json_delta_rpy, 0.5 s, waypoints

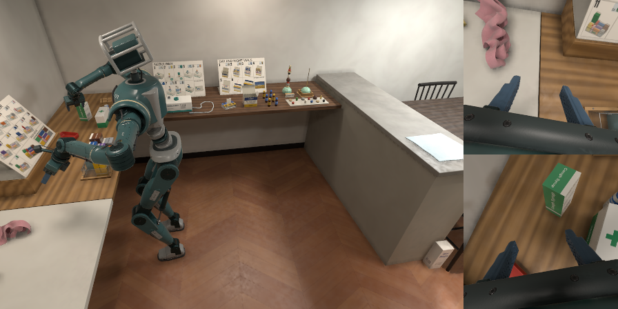R 522 -418 964, 31 -50 -81, -85 -53 0, 79. L 411 349 993, 63 -9 -77, -14 -99 0, 66. Base. Camera -227 1397 1776, -14 -80 -58, -99 16 1

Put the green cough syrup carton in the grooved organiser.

{"right": {"position": {"x": 16.5, "y": -84.7, "z": -0.5}, "rotation": {"roll": -0.4, "pitch": -0.1, "yaw": -34.1}}, "left": {"position": {"x": 0.0, "y": 0.0, "z": 0.1}}}
